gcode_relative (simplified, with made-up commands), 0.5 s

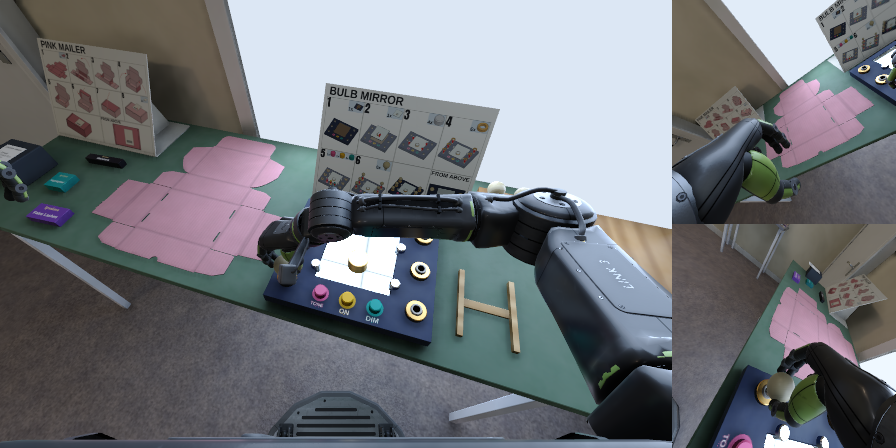R 397 110 94, 0 0 -100, 42 91 0, 38, tips 15 21 124, 24 73 125, 6 73 125, -10 43 56, -22 41 51. L 360 485 309, 1 -1 -100, -98 19 -1, 45, tips 15 -16 125, 24 -77 125, 6 -77 125, -10 -40 66, -22 -39 59. Base. Head 0 52. Camera 96 4 611, 62 0 -78, 0 -100 0

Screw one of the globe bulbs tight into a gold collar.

T1 G91 G1 X-6.7 Y17.2 Z1.0 A0.0 B0.0 C0.0 S43.9
T1 M100 (thumb) -0.5 -18.4 3.2
T1 M100 (index) 1.2 10.9 1.0
T1 M100 (middle) -0.5 11.3 2.3
T2 G91 G1 X0.1 Y-0.4 Z0.1 A0.0 B0.0 C0.0 S44.9
M100 (base) 0.0 -0.3 0.0
